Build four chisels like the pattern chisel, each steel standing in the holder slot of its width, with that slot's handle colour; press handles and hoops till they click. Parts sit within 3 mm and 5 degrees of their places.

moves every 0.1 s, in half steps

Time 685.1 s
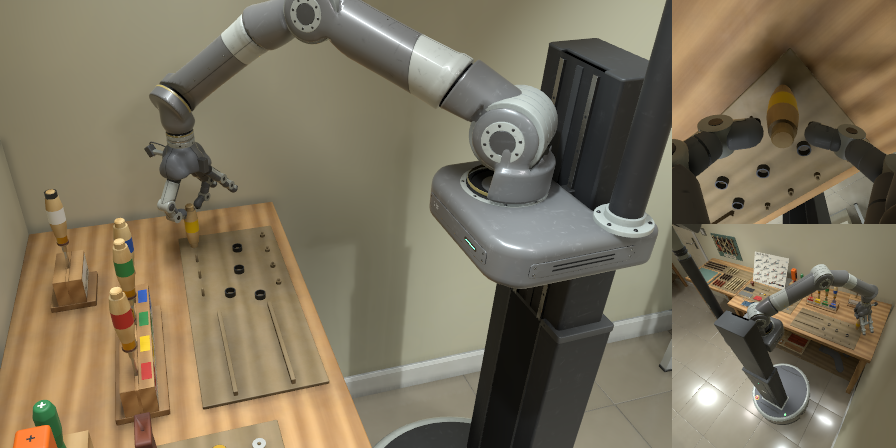C532 R420697564500600500549499587034t500470658i530622660m500528660r470624657e496573531

R500508500
hold
hold
hold
Rt500505500i500503497m500495500
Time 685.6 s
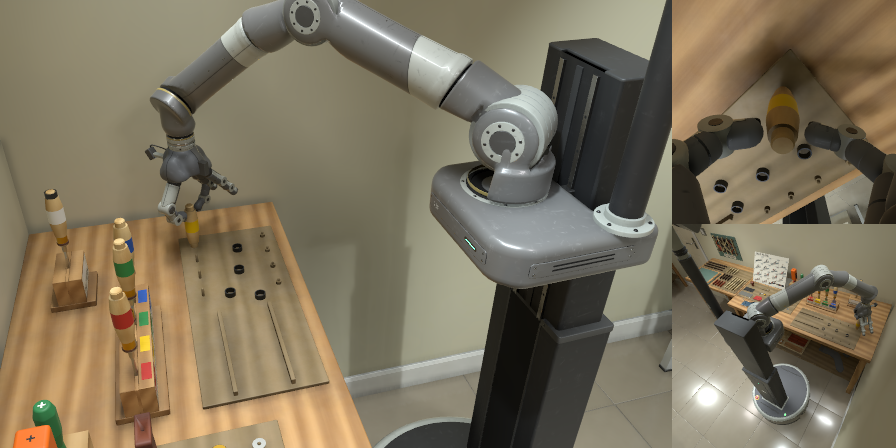C532 R420698564500600501549499587034t500470658i530622660m500528660r470624657e496574531

hold
Rm500495500
Rt500503500m500495500
Rm500495500
Rt500502498i500503497m500494497r500499501
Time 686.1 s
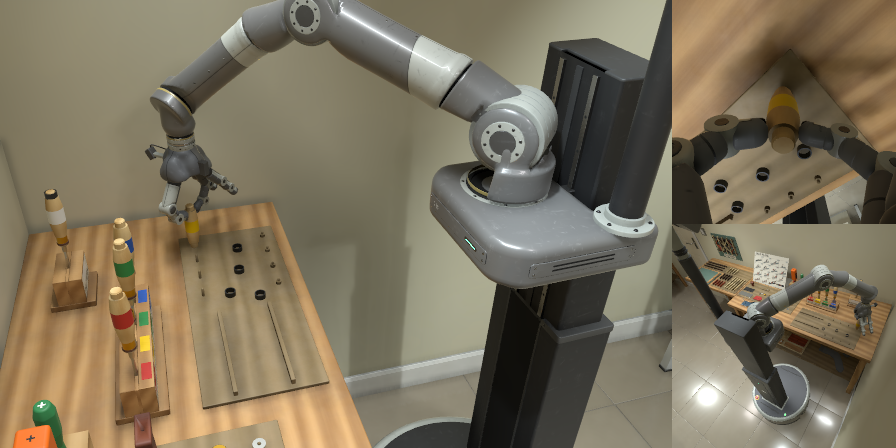C532 R420698564500600501549499587024t500475658i530621660m500522660r470624657e496574531

Rt500511494i500500499m500481489r500495504
Rt500519489i500497503m500469479r500493506
R500496500t500521487i500494504m500467476r500492506
R502492500t500524486i500494504m500464475r500492506
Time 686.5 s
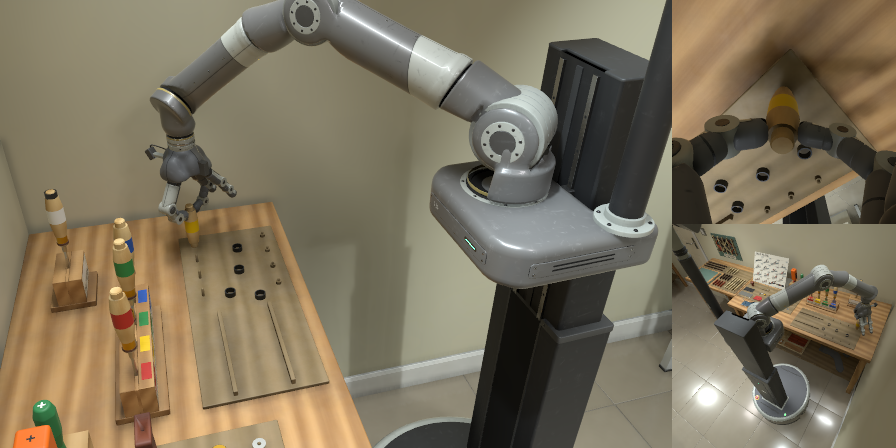C532 R420698564500600501549499587021t500475657i530616665m500521659r470618663e496574531

R502484502i500493505r500492506
R500476502i500492505r500492505
R500468500i500492505r500492505
R500464498i500493504r500492505
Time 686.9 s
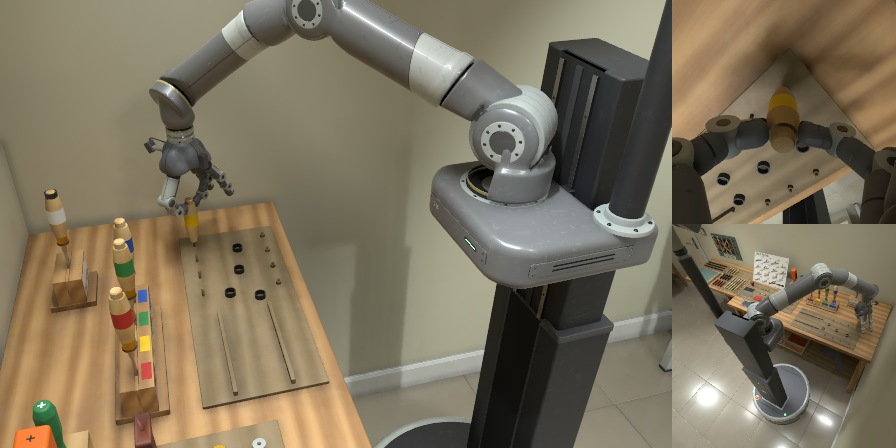C532 R420693564500600501549500587021t500476658i530606671m500521660r470608670e497571530

R501458492i500493504r500492505
R501458480i500494503r500492504
R499450464
R498442441i500497501r500496502
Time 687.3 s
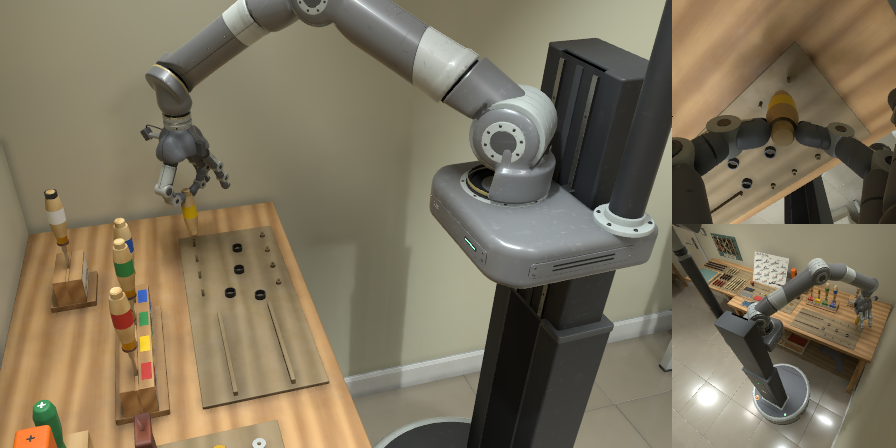C532 R420685561500600501549499587019t500476658i530600674m500519660r470599674e499563526

R498434427i500496501r500496501e517448464
R499434419e518448462
R498436415e516452456
R496440413
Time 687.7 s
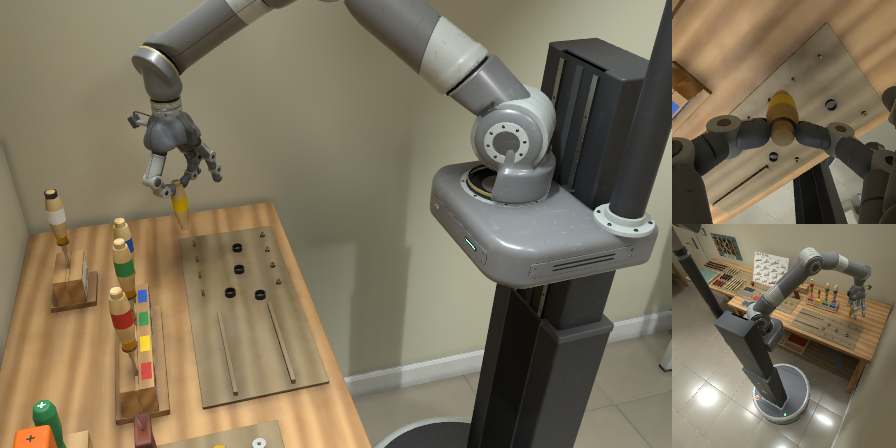C532 R420670545500600501549499587019t500476658i530595676m500519660r470594676e503551517

R499444411
R499446409
R497450407
R497452407
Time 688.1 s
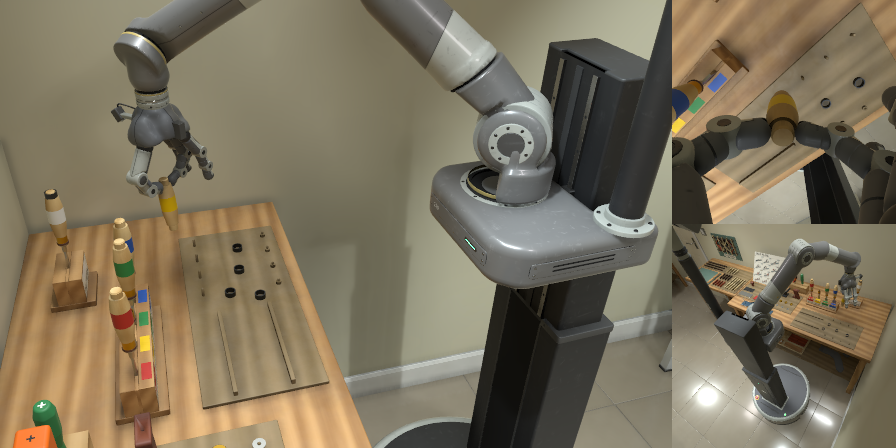C532 R420658525500600501549499587019t500476658i530595676m500519660r470594676e507543507

R497454407
R499456405
R498460403e511484465
R498464401e506488469
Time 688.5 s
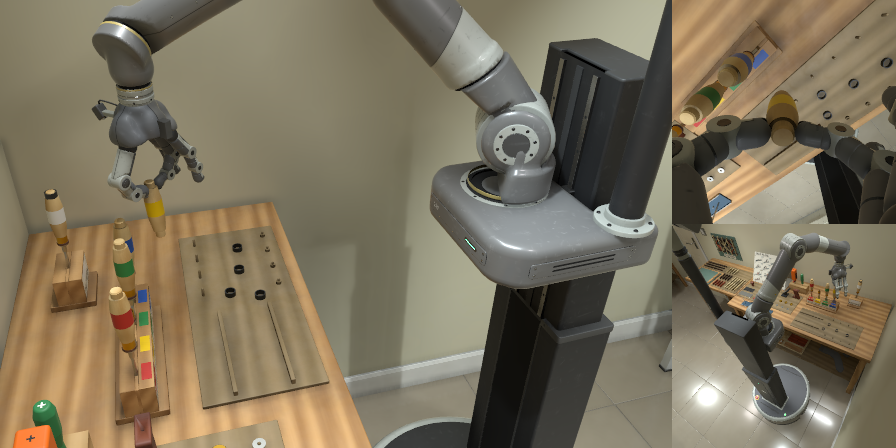C532 R419647501500600501549499587019t500476658i530595676m500519660r470594676e510538497

R496468400
R498474399
R499484397
R499496397
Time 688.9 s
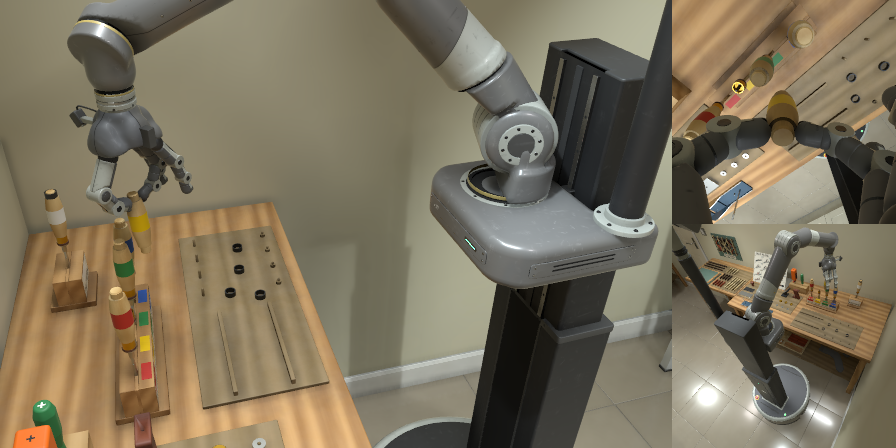C532 R419642481500600501549499587019t500476658i530595676m500519660r470594676e511537488

R497518405
R498544417
R498558441
R498556471
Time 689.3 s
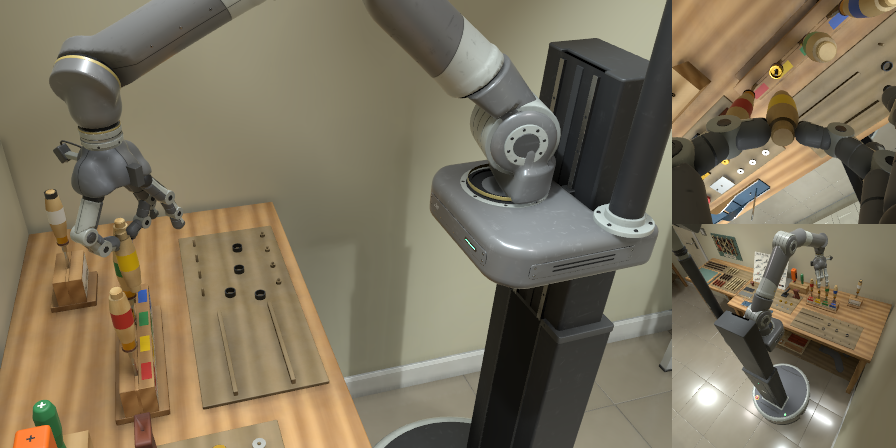C532 R418650460500600501549499587019t500476658i530595676m500519660r470594676e507541480

R499540492
hold
hold
R500498500
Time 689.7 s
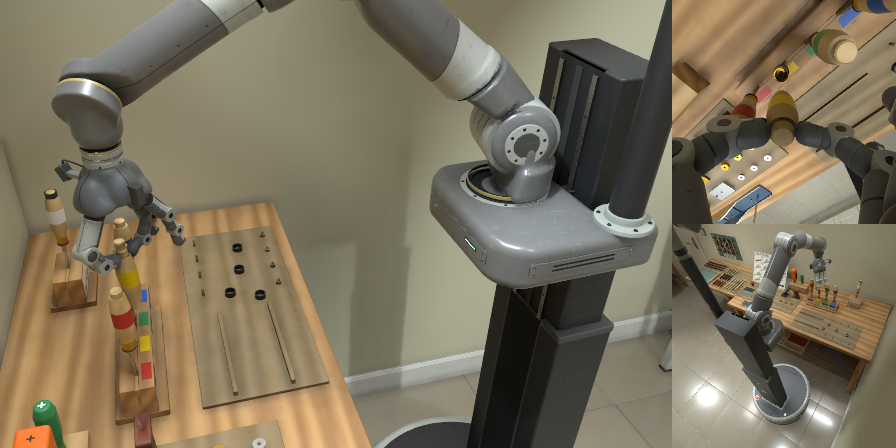C532 R418655459500600501549499587019t500476658i530595676m500519660r470594676e505543479

hold
R500498500502500502500
R500492500503500507500
R500488500505500509500
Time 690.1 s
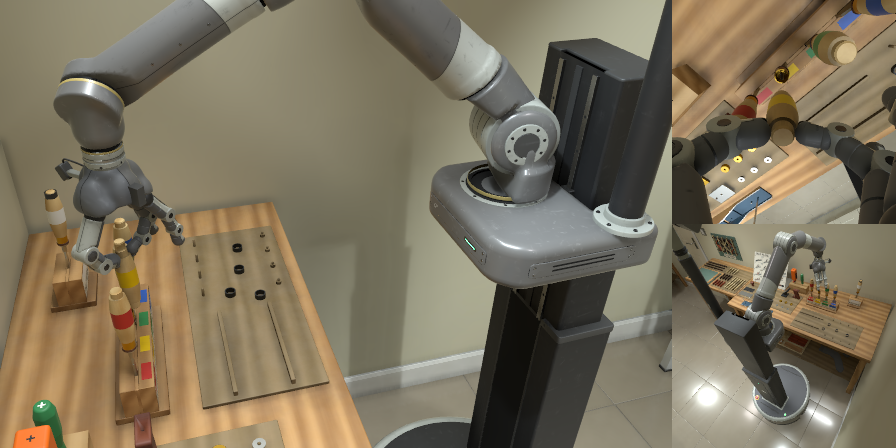C532 R418654459498600502549499587019t500476658i530595676m500519660r470594676e506542479

R502490500507500509500e513486496
R500492500507500507500
hold
hold
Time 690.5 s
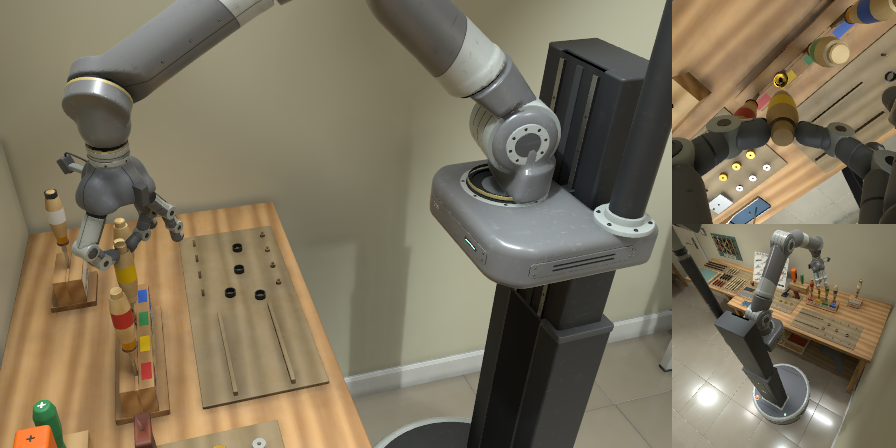C532 R418652459493600506549498587019t500476658i530595676m500519660r470594676e508539478

hold
R483506506501500496500
R468510510501500494500
R475514509
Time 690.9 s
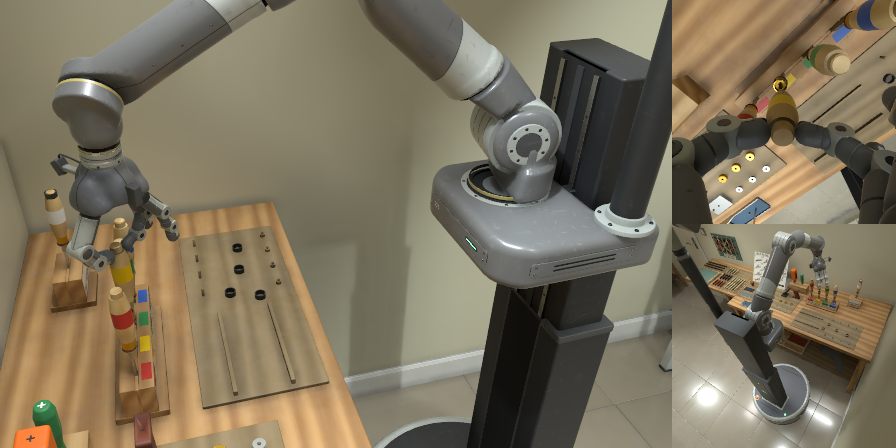C532 R415654460495600506549497587019t500476658i530595676m500519660r470594676e505543478

R492510503
R502506500
R502508498
R500514498
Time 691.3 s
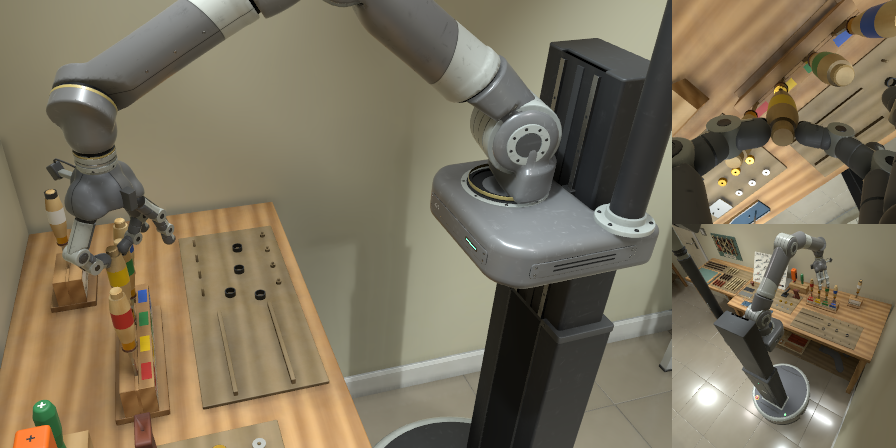C532 R414656461496600506549497587019t500476658i530595676m500519660r470594676e503545478

R500514498
R501510496
R501510496
R500512498
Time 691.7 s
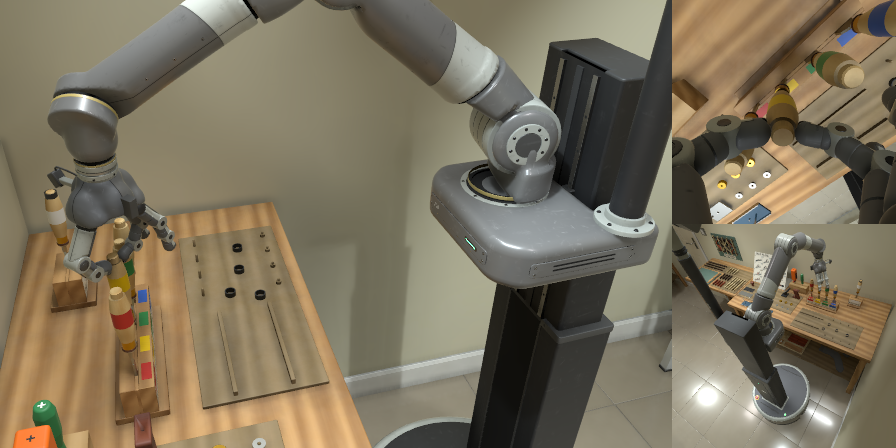C532 R414659460496600506549497587019t500476658i530595676m500519660r470594676e503546477

R500512500
R500510500
R500510500
hold
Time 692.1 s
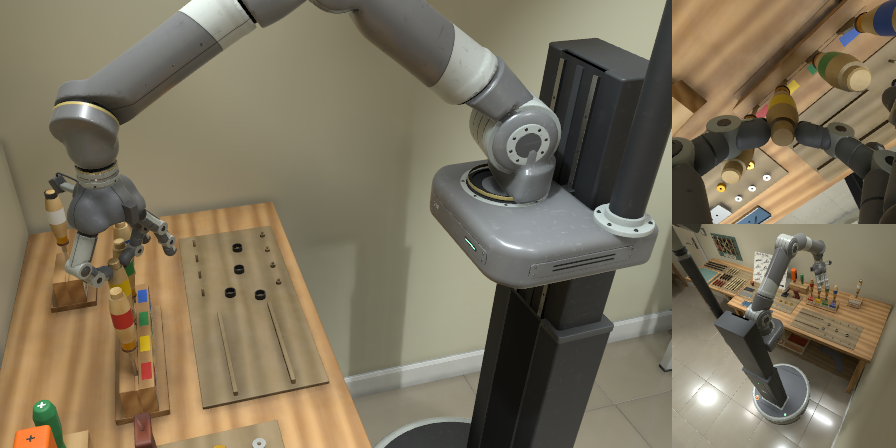C532 R414661460496600506549497587019t500476658i530595676m500519660r470594676e502547477

hold
hold
R502506502
R501514504
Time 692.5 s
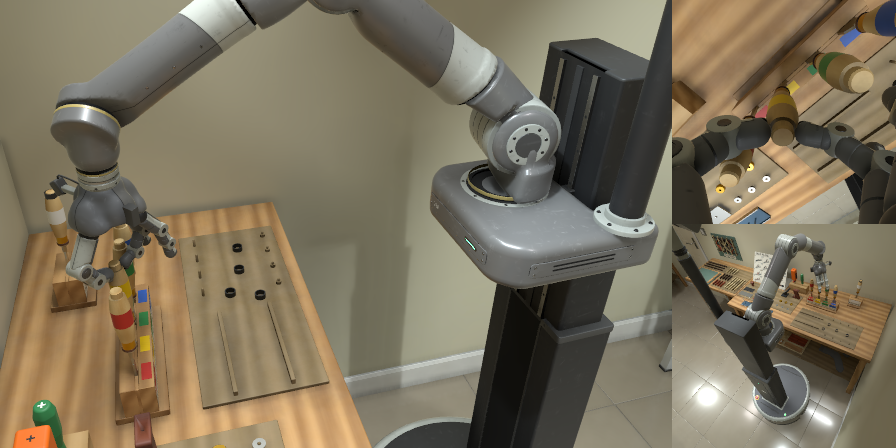C532 R414662460496600506549497587019t500477658i530595676m500519660r470594676e502547477

R501520504
R500522502
R500528500
R500532500
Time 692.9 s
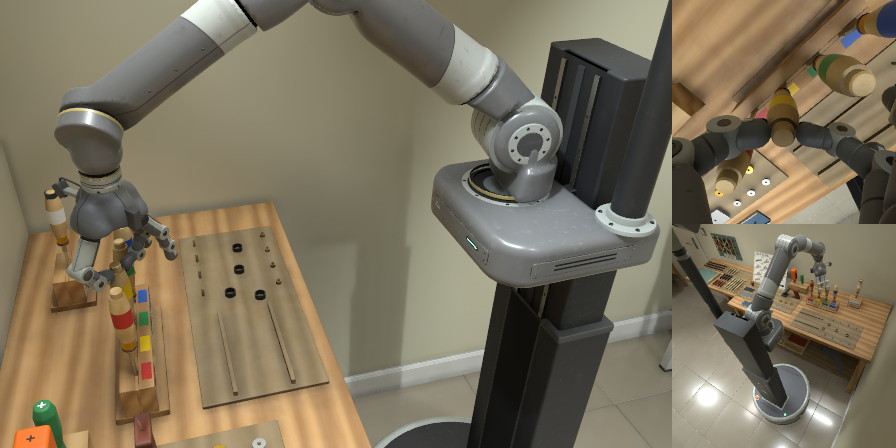C532 R414664460494600506549497587020t500477657i530595676m500520659r470594676e501547477

R500534500
hold
R502524500
R502512500
R502500500
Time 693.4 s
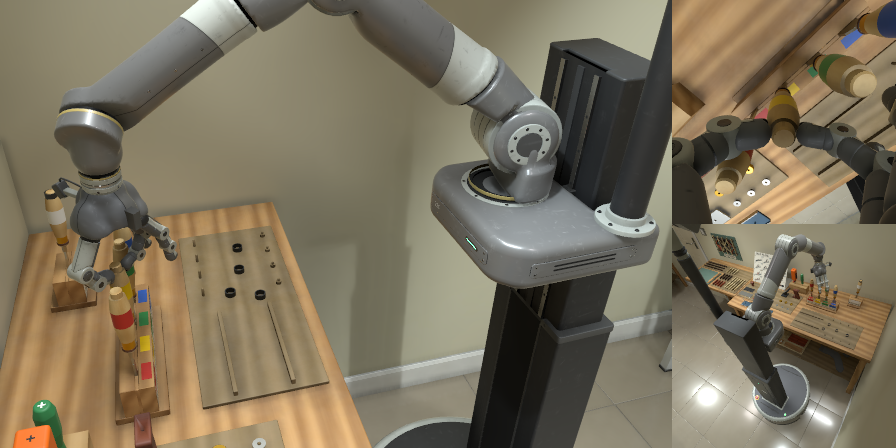C532 R414664460495600506549497587020t500477657i530595676m500521659r470594676e501547477

R500492500
R500484500
R498480500
R500480500
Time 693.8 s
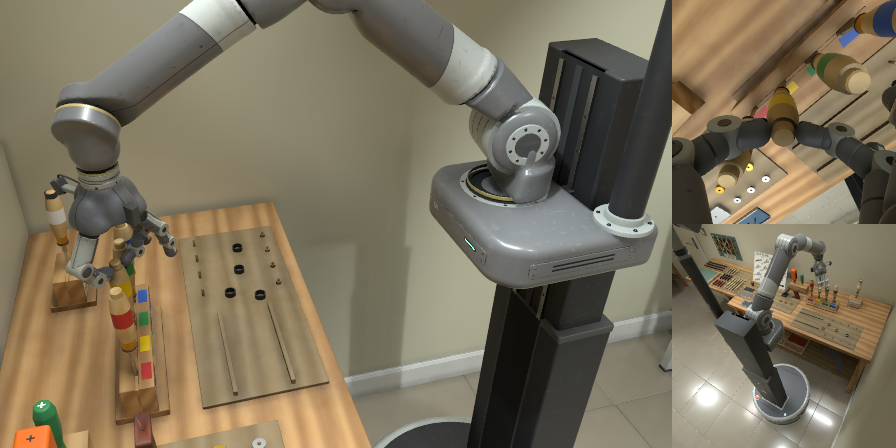C532 R414661460496600506549497587019t500477658i530595676m500520660r470594676e502546477

R500488500
hold
hold
hold
R500506500
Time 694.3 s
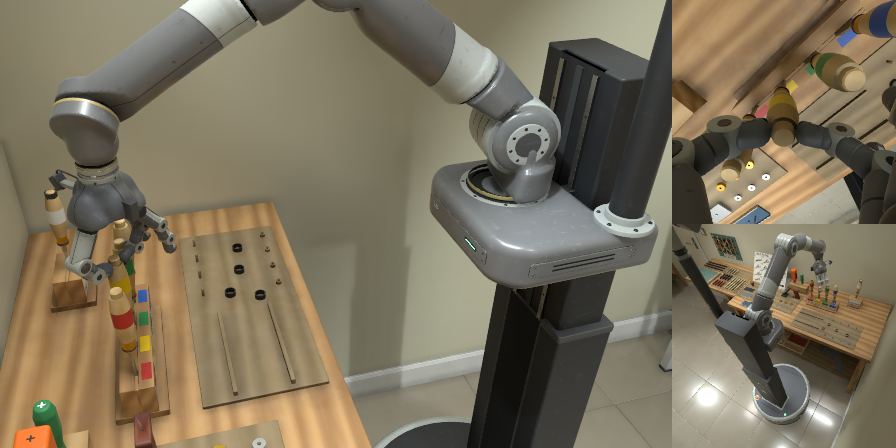C532 R414660460496600506549497587019t500477658i530595676m500520660r470594676e502546477

R500512500
R500514500
R502510500
R502510500
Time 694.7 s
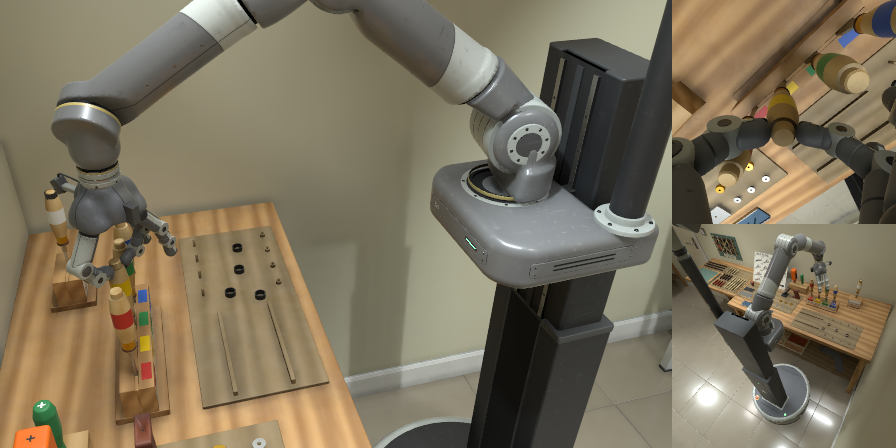C532 R414662461495600506549497587019t500477658i530595676m500520660r470594676e502547477

hold
hold
R500500500500498500500t500517490m500472482
Rt500506497m500489495e497502508
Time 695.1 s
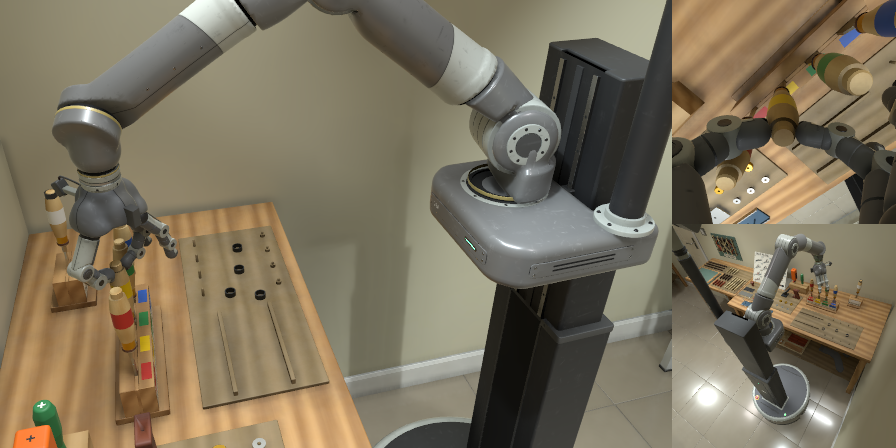C532 R414663461496600506548497587019t500477658i530595676m500520660r470594676e502547477

Rt500499500m500501500
Rt500498500m500502500
Rt500496500m500504500
Rt500495500m500504500
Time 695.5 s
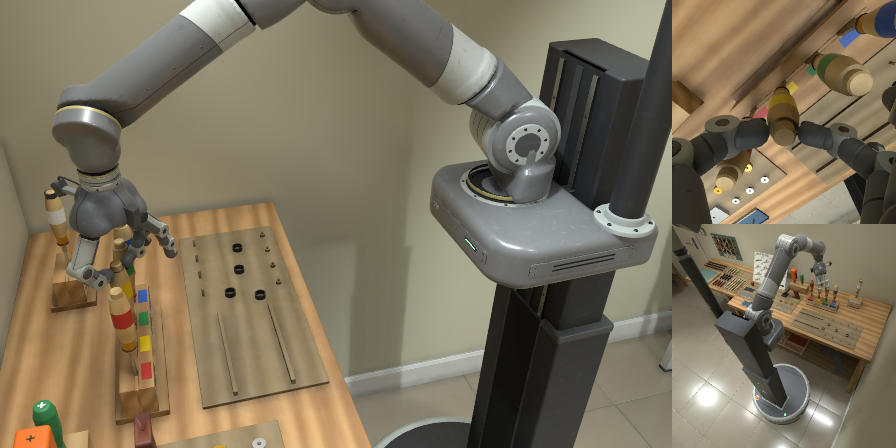C532 R414663460496600506548497588024t500475658i530595676m500522660r470594676e501547478

Rt500494500i500513493m500506500r500513493
Rt500496500i500520489m500504500r500517491
Rt500498500r500521488
R500496500t500504500i500519487m500496500r500520486
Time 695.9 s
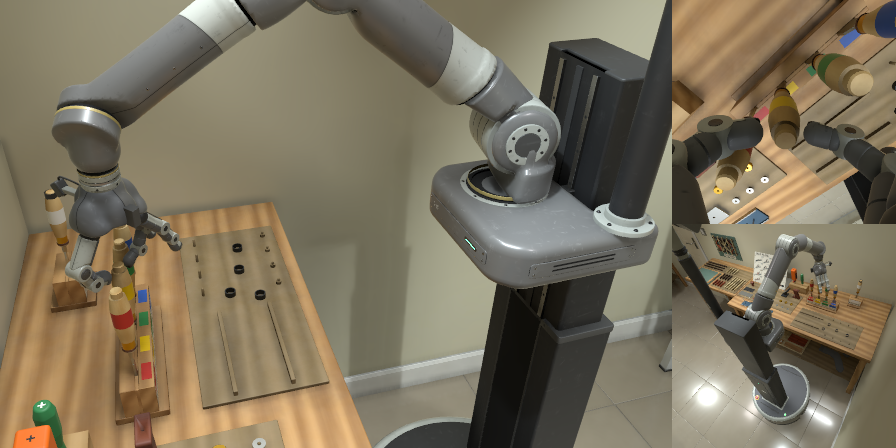C532 R414663460496600506548497588033t500470658i530610668m500527660r470607669e501547478

R502476502t500508498i500510492m500492497r500512492
R507456507t500504500i500508494m500497500r500508494
R526452528500498500500t500506498i500501499m500491496r500501500
R547460551500496498500t500511495i500499501m500482491r500495504
